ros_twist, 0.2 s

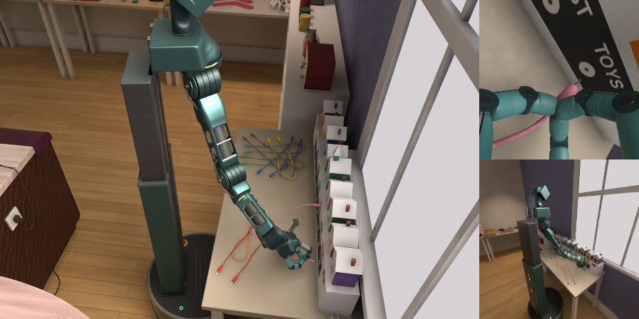R 435 -325 53, 66 -14 -74, 18 -92 34, 1, tips 0 -11 137, 4 2 134, -10 6 137. Base. Camera 105 -1119 1309, 7 74 -67, 100 -8 2

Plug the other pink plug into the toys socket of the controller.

twist: {linear: {x: 0.010, y: 0.001, z: -0.008}, angular: {x: 0.00, y: 0.01, z: 0.03}}
gripper: {position: 0.000}
thumb: {thumb_x: 0.000, thumb_y: 0.000, thumb_z: 0.000}
index: {index_x: 0.000, index_y: 0.000, index_z: 0.000}
middle: {middle_x: -0.005, middle_y: 0.003, middle_z: 0.005}
cmd_vel: {linear: {x: 0.000, y: 0.000}, angular: {z: 0.00}}
